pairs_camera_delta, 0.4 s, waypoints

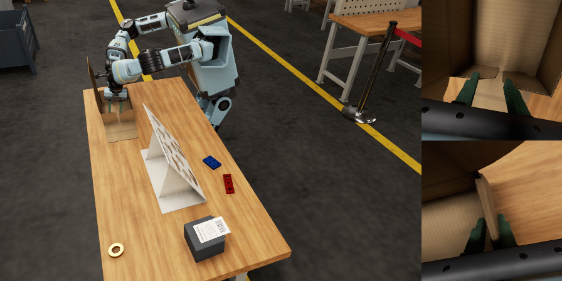R -597 -254 1888, -21 80 56, -31 -60 74, 22. L -513 -162 1683, -20 79 57, 95 2 31, 44. Base. Camera 1810, 3 -79 -62

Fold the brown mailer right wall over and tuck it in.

R: position x=-5 y=-3 z=+6 rotation rx=-0.3 ry=-0.9 rz=+1.0 grip=-13 | L: position x=+4 y=+16 z=+11 rotation rx=+0.3 ry=+1.2 rz=-1.5 grip=+2 | base forward=+0 left=+0 turn_left=+0.0
